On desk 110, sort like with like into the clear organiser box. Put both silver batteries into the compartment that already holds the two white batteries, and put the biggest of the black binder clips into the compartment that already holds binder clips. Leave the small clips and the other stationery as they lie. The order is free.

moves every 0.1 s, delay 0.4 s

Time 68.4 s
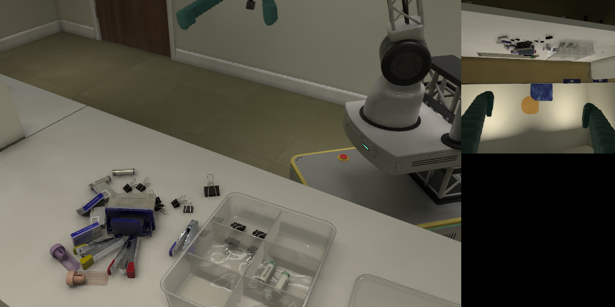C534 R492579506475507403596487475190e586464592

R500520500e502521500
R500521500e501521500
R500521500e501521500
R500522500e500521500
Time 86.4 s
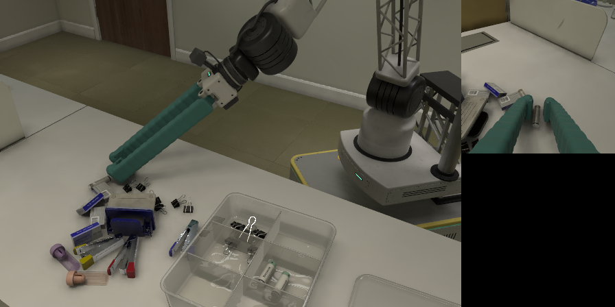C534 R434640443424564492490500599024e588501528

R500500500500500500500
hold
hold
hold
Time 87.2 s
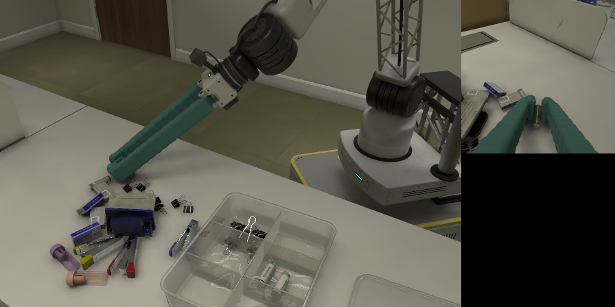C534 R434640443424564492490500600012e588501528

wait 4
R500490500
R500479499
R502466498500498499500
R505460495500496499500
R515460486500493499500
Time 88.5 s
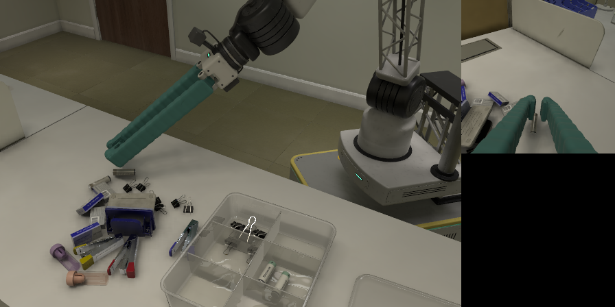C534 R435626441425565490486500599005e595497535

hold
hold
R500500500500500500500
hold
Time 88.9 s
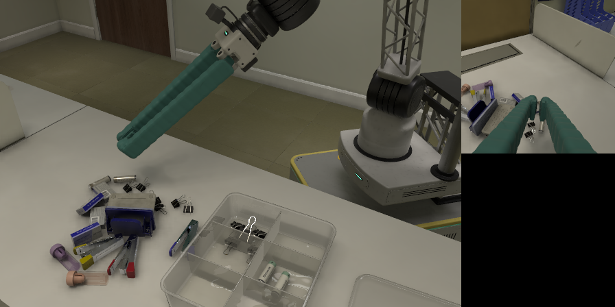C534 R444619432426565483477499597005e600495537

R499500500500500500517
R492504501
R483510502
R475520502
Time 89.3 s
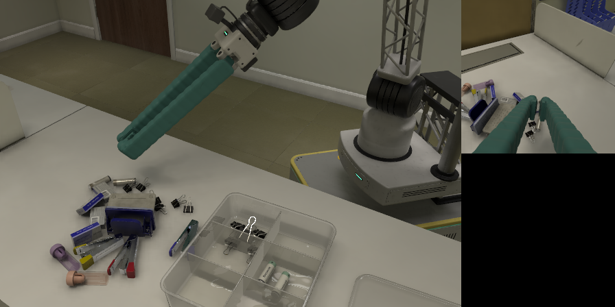C534 R444619432427566482476499597005e600495537

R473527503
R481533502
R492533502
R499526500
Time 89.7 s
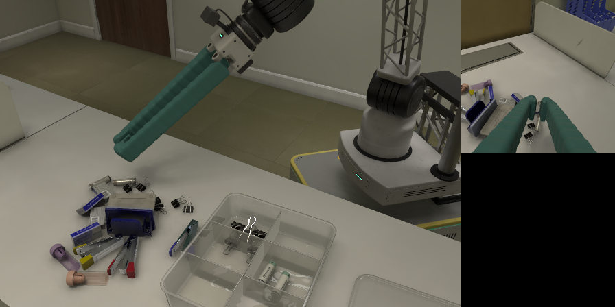C534 R440622433427566482476500597015e595497535

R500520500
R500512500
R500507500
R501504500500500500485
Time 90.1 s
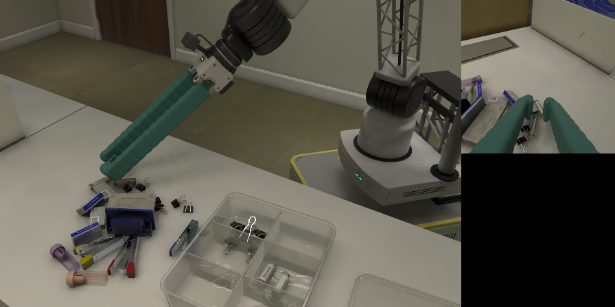C534 R433635433427566482476500597022e588500530

hold
hold
R499502500
hold
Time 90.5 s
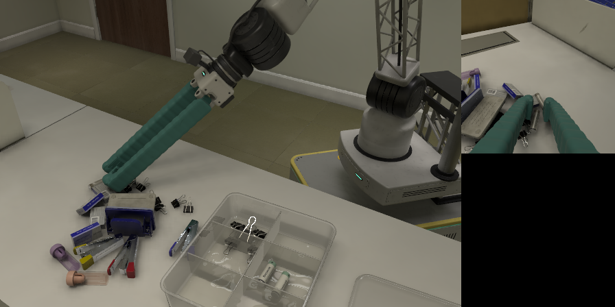C534 R433639433426565482476500597022e587501529

hold
hold
hold
hold
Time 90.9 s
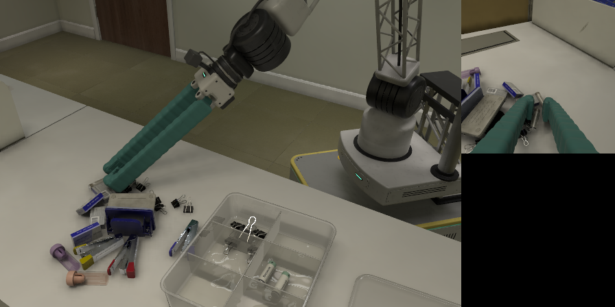C534 R433640433426565482476500597013e587501529

R500500500500500500504
hold
hold
hold
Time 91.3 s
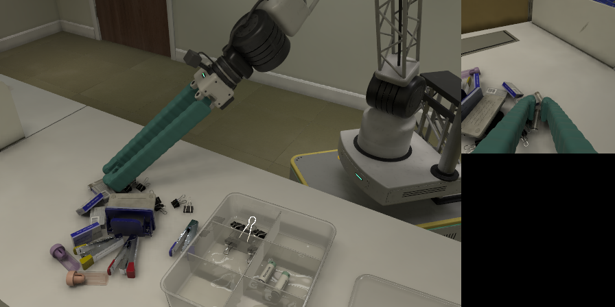C534 R433640433426565482476500597011e587501528

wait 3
R500491500
R500480500
R502467499500498499500
R505461496500496499500
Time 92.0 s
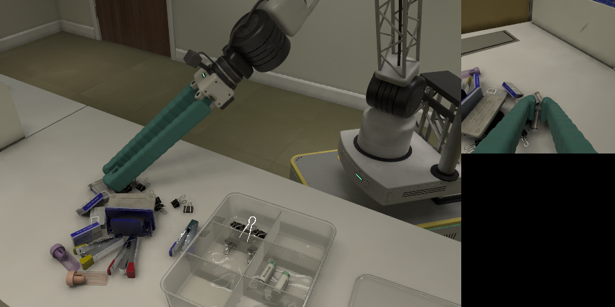C534 R433640433426565482476500597011e587501528

R515461488500494499500
R525467479500492499500
R534479471500490499500
R537490468500489499500
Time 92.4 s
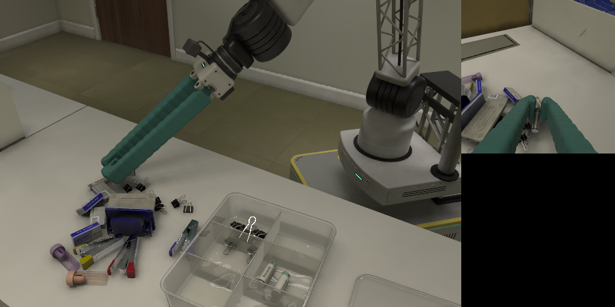C534 R434631433427566481474500597011e591498533

R539498466500488499500
R540501466500487498500
R541501466500486497500
R541500466500485497500
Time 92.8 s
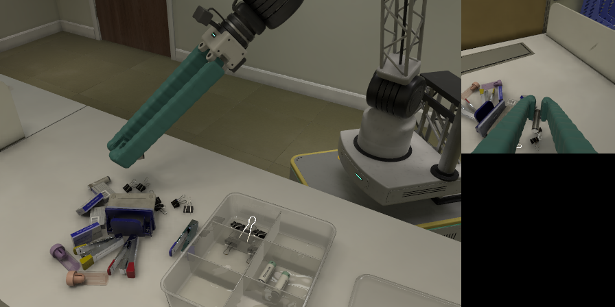C534 R445619423430567473464499593011e599495537

R540501467500485497500
R540502466500485497500
R541502466500485497500
R541502466500485498500
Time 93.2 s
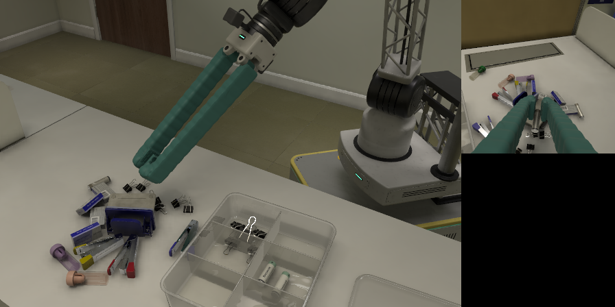C534 R462619409437568463448499585011e604494539

R541501466501485498500
R541502465501486498500
R541501465500487498500
R541501465500487498500
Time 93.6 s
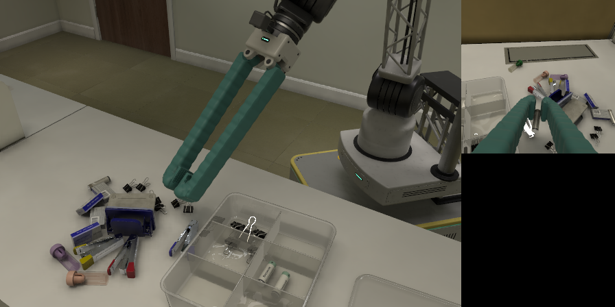C534 R478619395447570452432499573011e606493539

R540501466500488498500
R540503467501489498500
R536504470500491498500
R530504475500493498500
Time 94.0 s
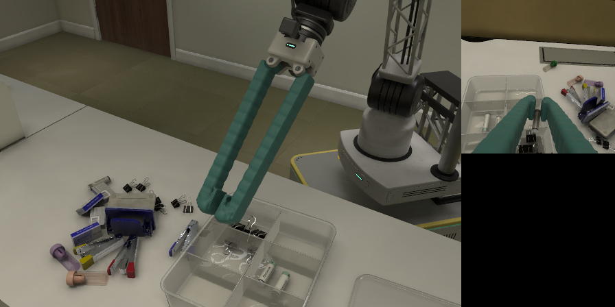C534 R495619380458571444420499560011e607494536

R521507483499495499500
R514509489
R507507495
R502502498500499499500
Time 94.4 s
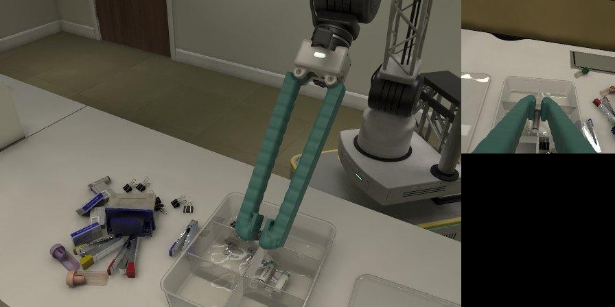C534 R511621367466573441412499548011e608495531

hold
hold
hold
R502505500
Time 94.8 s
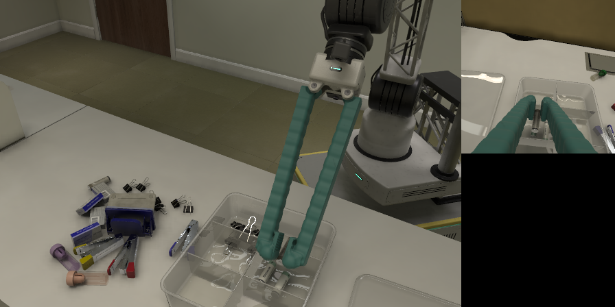C534 R516623363469573439411500546011e608495529

R504512499
R503518499
R502521499
R500520500
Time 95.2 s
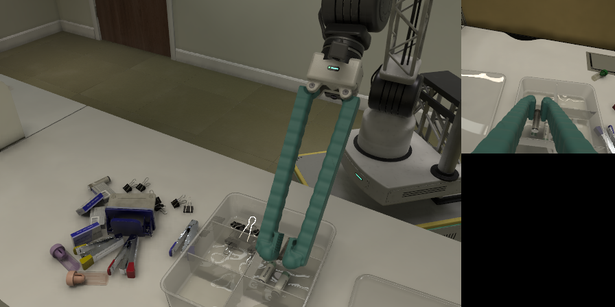C534 R516624363470573439411501545011e608496529

R500517500
R500511501
R500508501501500500500
hold
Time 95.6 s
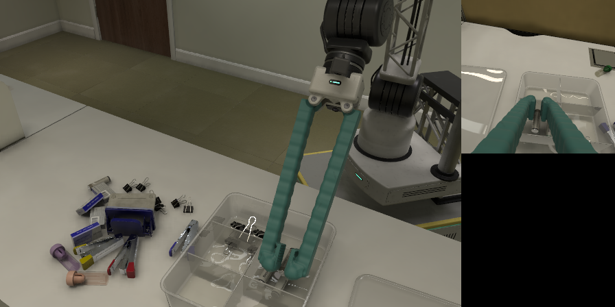C534 R517632362470573439411501545011e606497526

R500501500
hold
hold
R500500500500500500510
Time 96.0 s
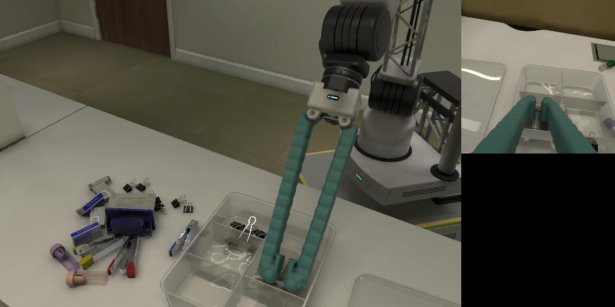C534 R517636362470573439411500545011e606497525

R500500500500500500507
hold
hold
hold
hold
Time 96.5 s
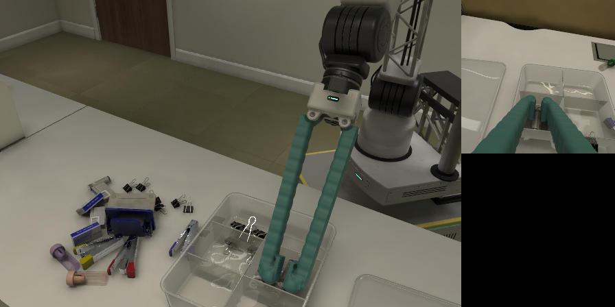C534 R517636362470573439411500545011e605497524

hold
hold
hold
hold
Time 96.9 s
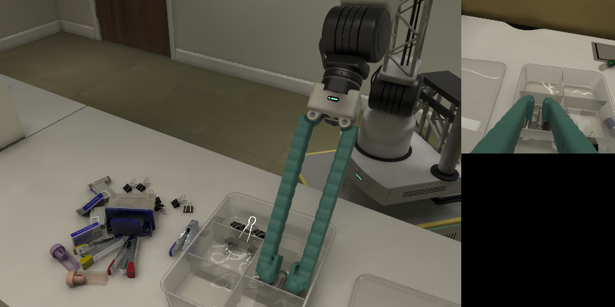C534 R517636362470573439411500545018e605497524

R500488500
R499477501500500500504
R495467505
R488466510
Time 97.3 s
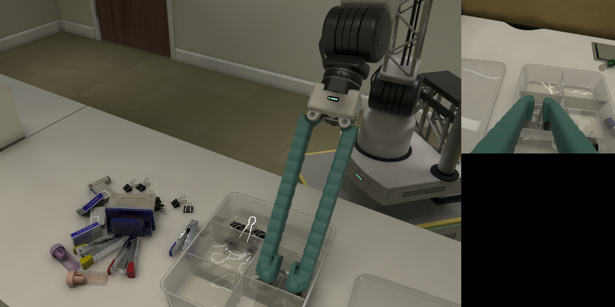C534 R517636362470573439411500545018e605497524

R476473521499502501500
R465486529499503501500
R459496535499504501500
R458498536499505501500
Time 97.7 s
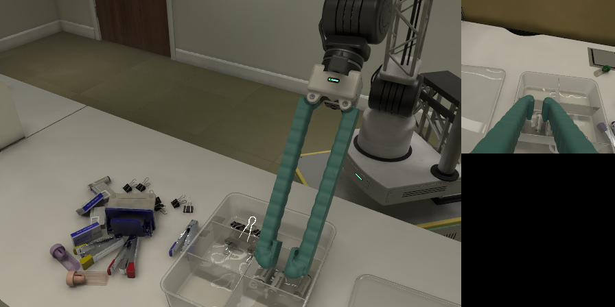C534 R514624364470574439411500545018e607496529

R458500536499505501500
R458501536499506501500
R458501536500506501500
R458500536500506501500
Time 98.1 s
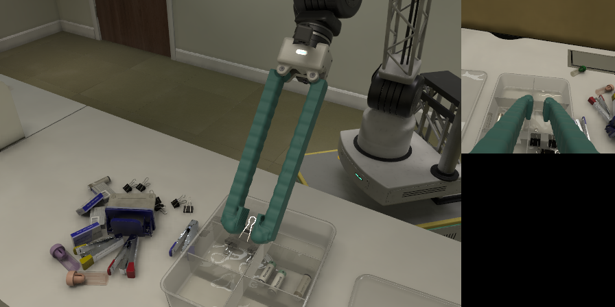C534 R499621378466572439413500549022e605494537

R457501536500507502500
R458500537500507502500
R459501536500507502500
R458501537500507502500
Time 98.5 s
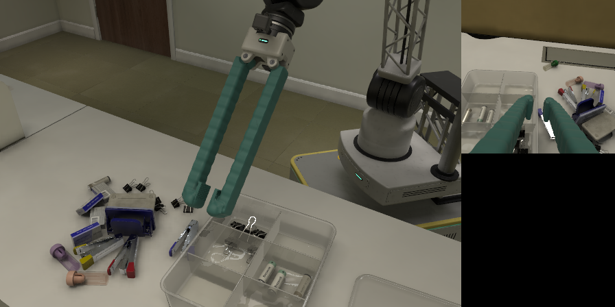C534 R481621393462571441416501555022e602494541

R458501536500507501500
R458501537500506501500
R458502536500506502500
R458502536500506502500
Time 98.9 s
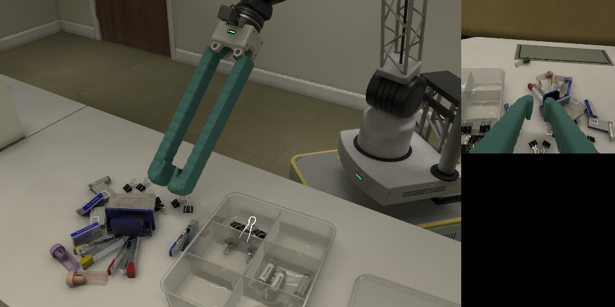C534 R464621408456569443421501562022e598494545

R458504536500506502500
R459507535500505501500
R464512530500504501500
R471516523500503501500
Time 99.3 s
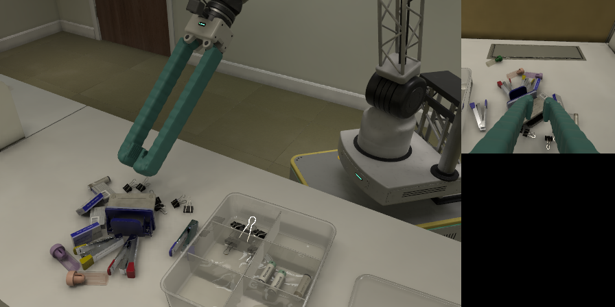C534 R446621423451568446426501567022e593494548

R481518514500503502500
R490516507
R496510503
hold
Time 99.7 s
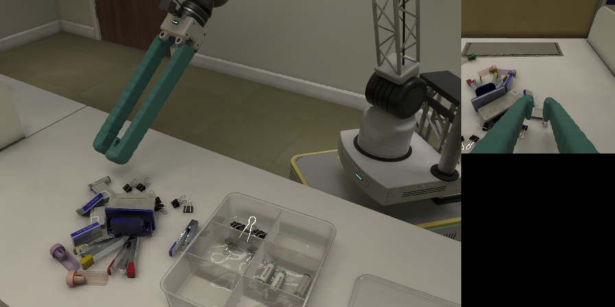C534 R431625435449568447429501571022e585496549

hold
hold
R498509496
R496517493
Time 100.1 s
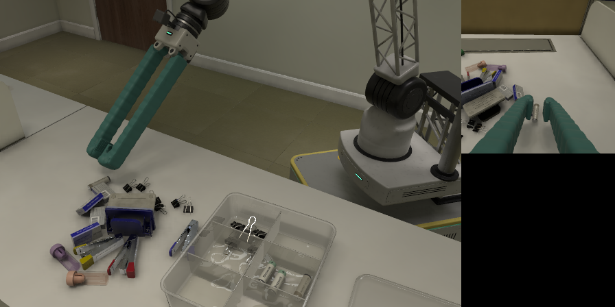C534 R428630437447567448430500572022e582497548

R496523494
R498519497
R499516498
R500511499
